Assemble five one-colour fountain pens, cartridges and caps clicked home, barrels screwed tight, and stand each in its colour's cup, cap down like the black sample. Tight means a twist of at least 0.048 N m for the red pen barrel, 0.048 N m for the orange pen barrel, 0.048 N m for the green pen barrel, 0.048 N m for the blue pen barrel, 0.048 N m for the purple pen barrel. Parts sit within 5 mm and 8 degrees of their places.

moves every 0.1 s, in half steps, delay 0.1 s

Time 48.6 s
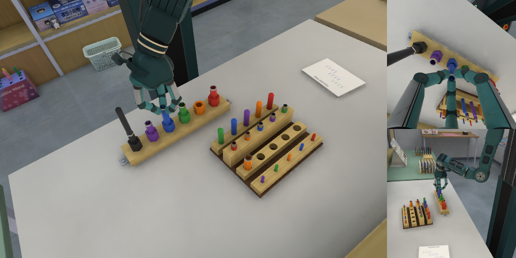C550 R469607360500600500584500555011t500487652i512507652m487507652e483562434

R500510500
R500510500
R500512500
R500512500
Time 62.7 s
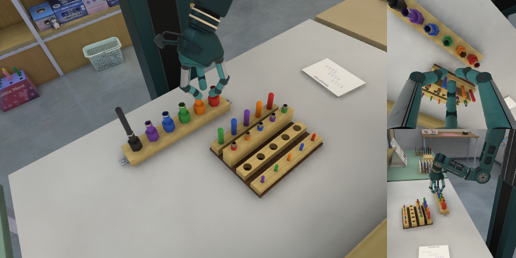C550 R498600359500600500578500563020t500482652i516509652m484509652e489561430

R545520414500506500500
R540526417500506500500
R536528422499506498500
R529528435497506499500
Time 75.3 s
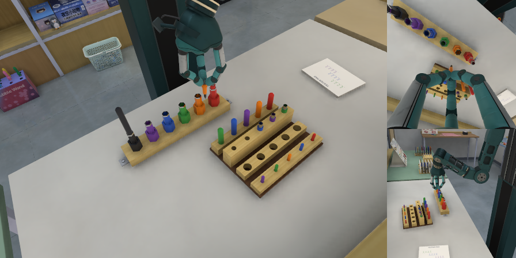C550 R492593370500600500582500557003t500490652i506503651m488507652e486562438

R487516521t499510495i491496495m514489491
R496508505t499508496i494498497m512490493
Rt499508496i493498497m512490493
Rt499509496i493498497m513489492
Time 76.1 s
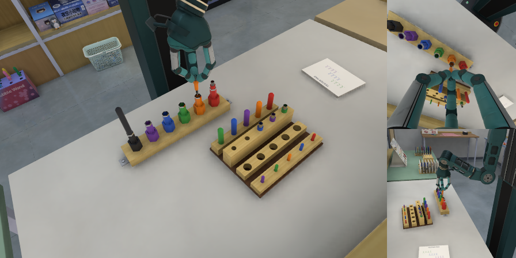C550 R490595374499600500582500557004t500490652i507504652m488507653e485562442

R500502500t499509495i492498496m514489491
R501508502t499509496i492498497m514489491
R501516506t499509496i493498497m514489491
R500520504t499509495i493498496m514489490
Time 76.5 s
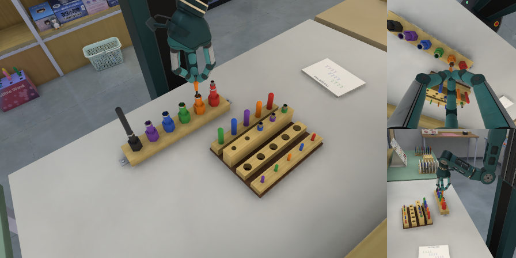C550 R490597374499600500582500557005t500490652i507504652m489507653e484562443

R501524502t499509495i492498496m514489491
R500532500t499509495i493498496m514489491
R500538500t499509495i493498497m514489491
R500536500t499509495i493498497m514489491
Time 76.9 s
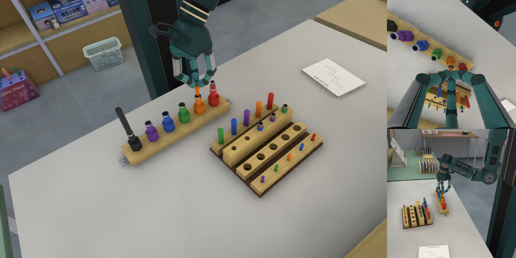C550 R490603374499600500582500557004t500490652i507504652m489506652e484562445

R500528500499500498500t499509495i493498497m514489491
R500520500t499509496i493498497m514489491
R500516500t499509495i492498496m514489490
R501516502t499510495i491498496m513489491
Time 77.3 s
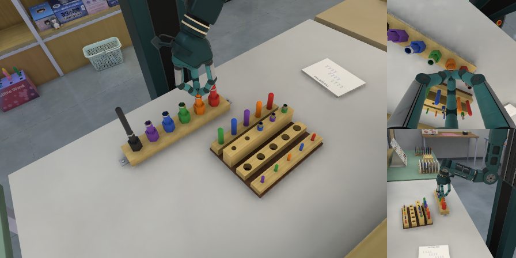C550 R490608374500600500582500557004t500490652i507504652m489506652e483562446

R501518502t499511494i490497495m515488490
R500518500t499512494i488496494m516487490
Ri486492491m517490490
Rt500509496i490494494m514492493
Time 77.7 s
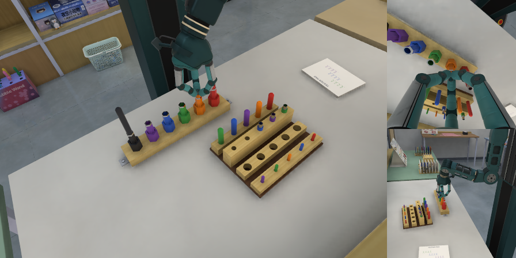C550 R490608374500600499582500557003t500490652i506504651m489506652e483562446

Rt500509495m514492492
R501516502t500507496i492495495m511494494
R501508502t500503499i497498499m504498498
R501500502t500499500i501500500m499500500
R500500500t500499500i501501500
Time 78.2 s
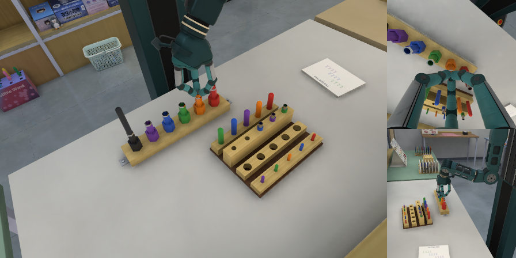C550 R490608374500600499582500557005t500489652i506504651m488507652e483562446

R500500500t500498500i502501500m499501500
Rt500498500i502501500m499501500
R500498500t500495500i506503500m496502500
R500494500t500494500i507504501m496503500
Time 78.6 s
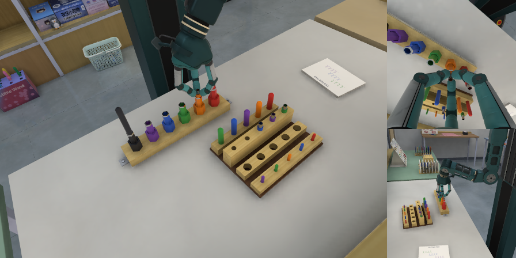C550 R490608375500600500582500557011t500486652i509505651m486508652e483562446

R502488499m497502500
R502466496m500500501
R506444490i502501501m501499500
R520440467t500500501
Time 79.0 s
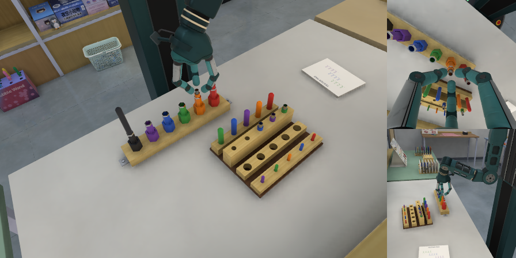C550 R490601373500600500582500557020t500482652i515509652m483510653e484562444

R538454446
R557482430
R572508428
R583526440
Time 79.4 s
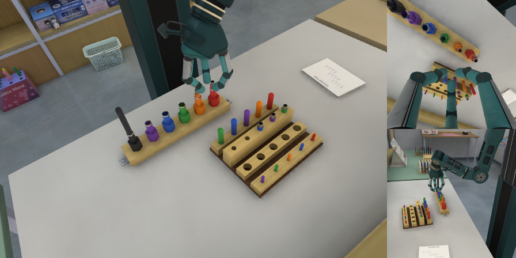C550 R502596360500600500582500557020t500482653i515509652m484509652e491560428

R589536453
R586540462
R582540466
R567540473
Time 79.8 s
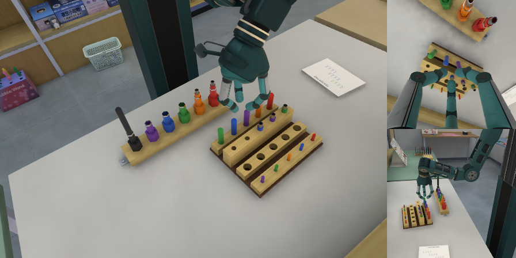C550 R520604352500600500582500557020t500482653i515509652m484509652e500556417

R549536481
R525524490
R507510496
R500504500
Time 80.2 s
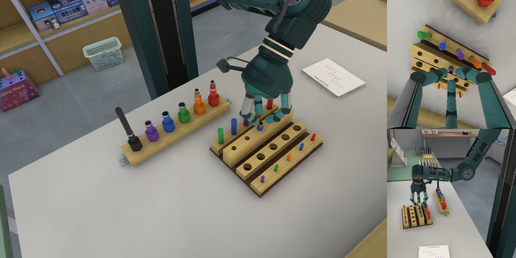C550 R527610349500600500582500557020t500482653i515509652m484509652e504554414

R498502501
hold
hold
hold
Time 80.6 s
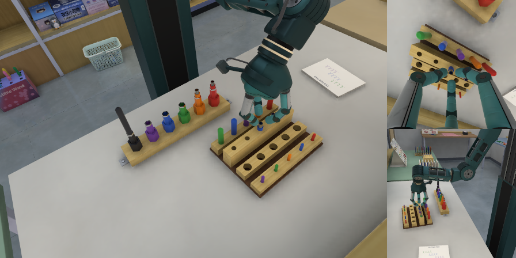C550 R527610349500600500582500557020t500482653i515509652m484509652e504554414

R500510500
R500518500
R500524500
R500524500t500503500i498499500m502499500
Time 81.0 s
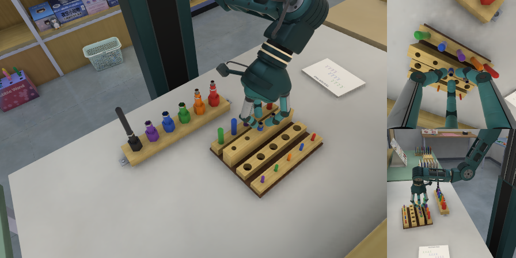C550 R527613349500600500582500557020t500482653i515509652m484509652e504554414

R500518500t500506500i496498500m504498500
R500508500m504498500
R500502500t500506500i496498500m504497500
Rt500506500i496498500m504497500
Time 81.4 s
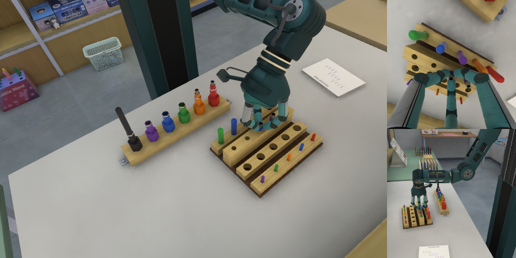C550 R527616349500600500582500557010t500488653i512507652m488507653e504554414

Rt500501500i496498500m501500500
Ri496498500
Rt500505498i497499499m505497498
Rt500511495i492495495m511493494
Rt500513494i489494493m514492492
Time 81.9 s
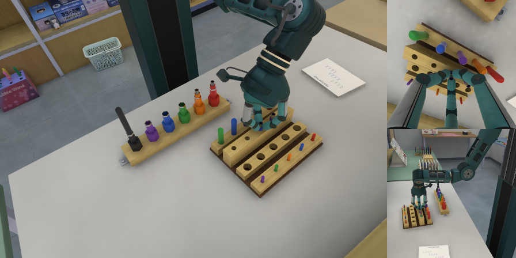C550 R527616349500600500582500557007t500489653i509505653m488507653e504554414

Ri489494493
Rt500510495m514492492
hold
hold
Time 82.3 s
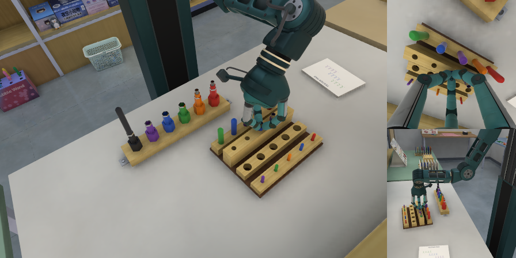C550 R526616349500600500582500557005t500491653i508505652m489507653e504554414

R500474500
R500446500t500510495i489494493m515491492
R500424500i490495493m514492492
R496418500t500511495i488494493m515491491
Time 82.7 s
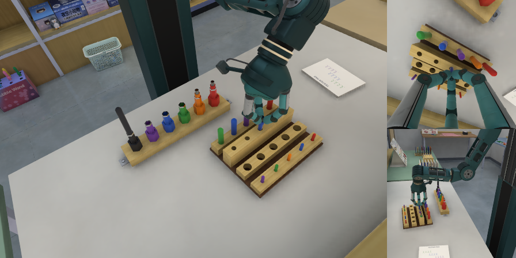C550 R527606349500600500582500557005t500491653i508505652m489507653e504554414

R483416503t500512494i486493492m517490490
R467422507t500513493i485492490m519489488
R446438510i484492490
R426456515i485492490
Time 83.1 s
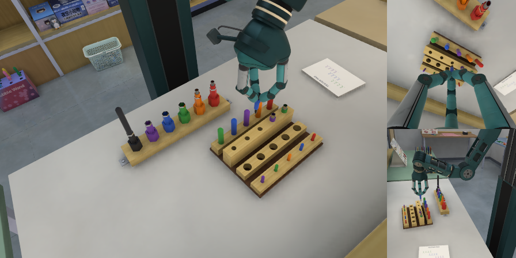C550 R520590350500600499582500557004t500492652i508505651m489507653e502554414

R410478520i485492491m518489489
R404498521
R403510519501500502500i485493491
R403514519i485493491m518489488
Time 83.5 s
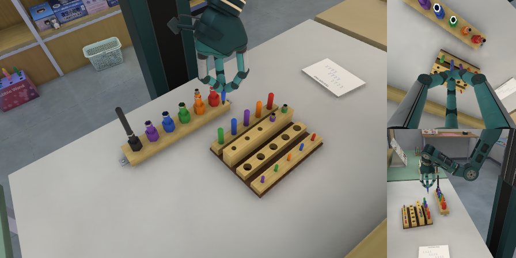C550 R500588354501600500582500557004t500492652i508505651m489507653e493558420

R403516519i485493491
R405516520t500508496i490496495m514492492
R410518520i490496495
R418518517t499509495i488495493m516491490
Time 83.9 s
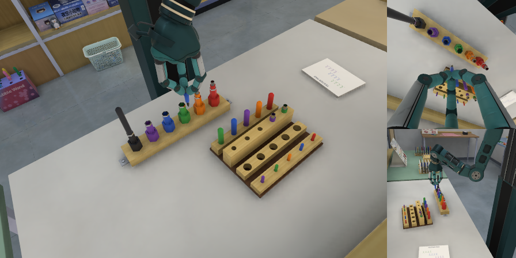C550 R480591358500600500582499557004t500492653i509505652m489507653e486560428

R434522513i488496493
R454524508t499508496i489496494m515491491
R475516505t499508496i489496494
R492506502t499508496i489496494
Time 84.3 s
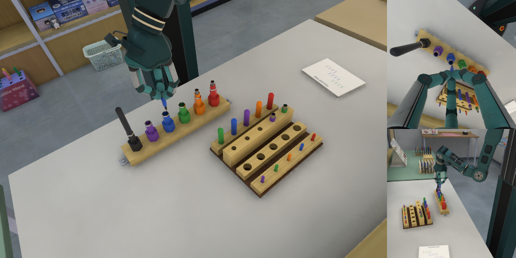C550 R469595360500600500582500557004t500492653i509505652m489507653e483561432

R500502500t499508496i489497494
Rt499508496i489497494
Rt499508496i488497494
Rt499508496i488497494
Rt499508496i488497494
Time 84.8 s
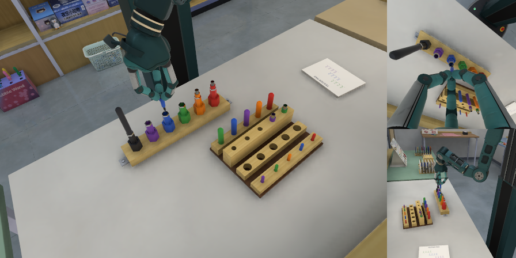C550 R469596360500600500582500557004t500492653i509505651m489507653e483561432

Rt499508496i489497494
Rt499508496i489497494
R501506497t499508496i488497495
R500516496t499508496i489497495m516491491
R500522496t499508496i488497494
R500524500t499508496i488497494
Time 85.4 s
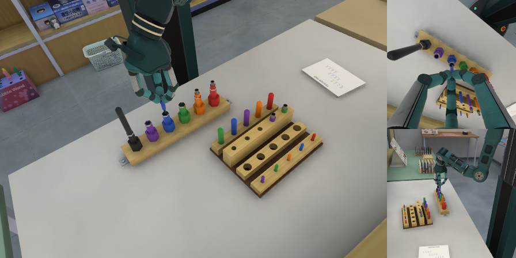C550 R469599360500600500582500557004t500492653i509505652m489507653e483561432

R500530500t499508496i488497494m516491490
R500538500t499508496i488497494
R498536501t499508496i488497494
R498528501t499508496i488497494
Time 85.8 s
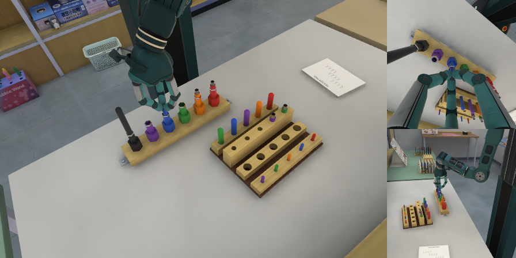C550 R469606360500600500582500557004t500492653i509505652m489506653e483562434

R500520500t499508496i488497494
R500516500t499507496i488497494
R501518502t499508496i488497494m515492491
R501520502t499510495i486497493m516491490
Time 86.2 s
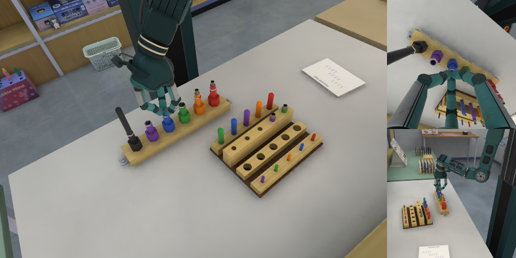C550 R468608360500600499582501557003t500492652i508505651m490506652e483562435

R501520502t500513493i486492492
Ri485492491m516491490
R500520500
hold
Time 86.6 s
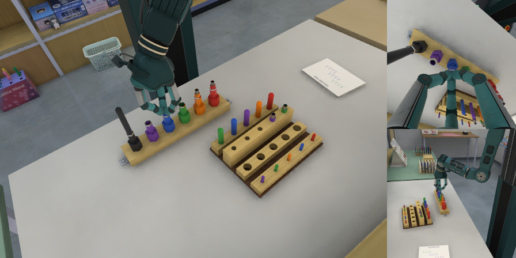C550 R469608360500600499582501557002t500492652i508505651m490506652e483562435

R500518500
R501508502t500507495i491495494m511494493
R501500502t500497498i500500499m502499498
R500498500t500490500i507504501m495503500
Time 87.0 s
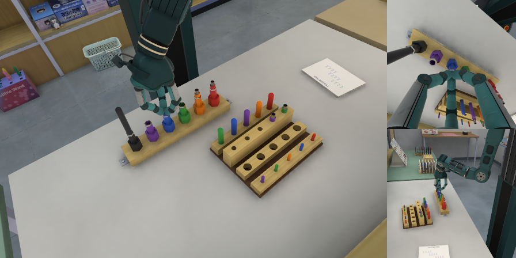C550 R469608360500600500582500557003t500491651i508505651m490506651e483562435

Rt500490501i508505502m494504501
R500498500i508505502m493504502
R501496502i504502501m497502501
R500492500i501500500
